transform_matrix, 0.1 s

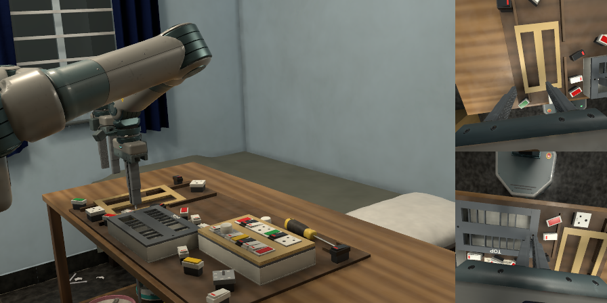R 477 114 92, 0 -1 -100, 4 100 -1, 8. L 503 347 135, 0 -1 -100, -1 -100 1, 79. Base. Camera -80 -1215 544, 53 82 -23, 83 -56 -6
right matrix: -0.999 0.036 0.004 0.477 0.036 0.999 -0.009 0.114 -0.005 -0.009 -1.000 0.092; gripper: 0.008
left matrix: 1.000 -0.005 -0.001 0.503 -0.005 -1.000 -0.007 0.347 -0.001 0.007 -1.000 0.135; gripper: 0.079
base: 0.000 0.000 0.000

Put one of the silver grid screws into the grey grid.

right matrix: -1.000 0.014 0.003 0.472 0.014 1.000 -0.005 0.119 -0.003 -0.005 -1.000 0.091; gripper: 0.005
left matrix: 1.000 -0.005 -0.002 0.503 -0.005 -1.000 -0.003 0.347 -0.002 0.003 -1.000 0.135
